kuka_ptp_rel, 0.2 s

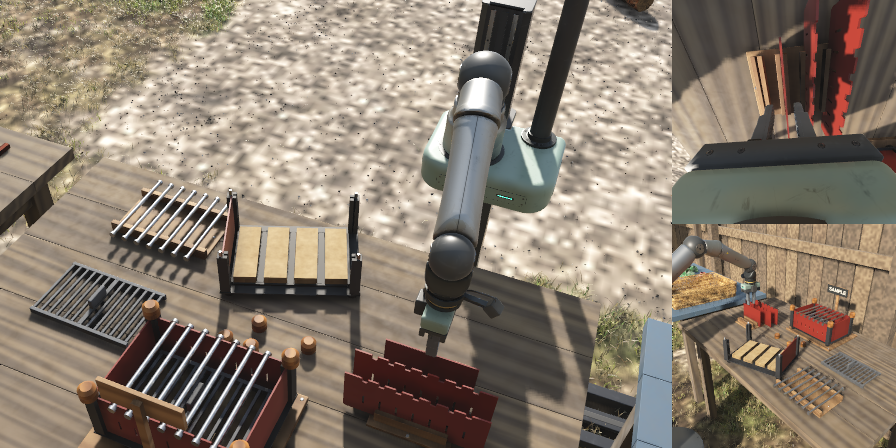R joints -7 49 1 68 -1 62 -82, 684 86 145, 0 0 -100, 100 0 0, 28. Torso joints 582. Base. Camera 1513 185 1189, -69 -25 -68, -37 93 3

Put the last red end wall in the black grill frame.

PTP_REL {A1 0.02, A2 1.12, A3 0.07, A4 0.58, A5 -0.09, A6 -1.69, A7 0.07}
